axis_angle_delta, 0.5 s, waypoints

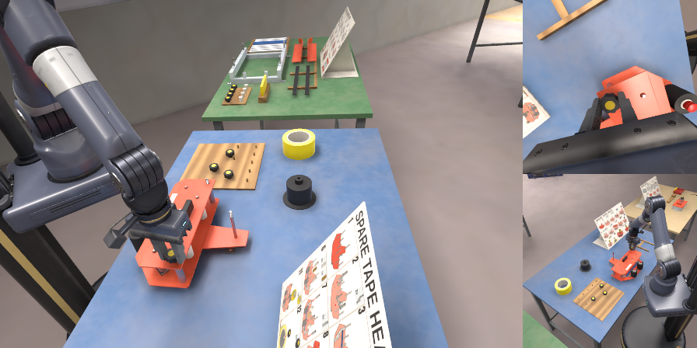R 179 -441 111, 0 0 -100, -66 75 0, 31. Base. Camera 159 -918 625, 38 70 -61, 84 -53 -9

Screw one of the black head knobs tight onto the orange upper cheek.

position: 0.1 0.1 -0.1; rotation: 0.00 0.00 -1.00 60.6; gripper: 0.0
base: 0.0 0.0 0.0
